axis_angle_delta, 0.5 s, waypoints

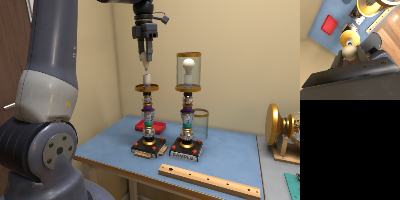R 529 14 402, 1 0 -100, -50 -86 0, 43. Base. Camera -122 -348 458, 84 45 -29, 46 -89 -4

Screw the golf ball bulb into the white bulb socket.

position: 0.0 0.0 -0.8; rotation: 0.23 -0.46 -0.86 0.2; gripper: 3.8
base: 0.1 0.0 0.0
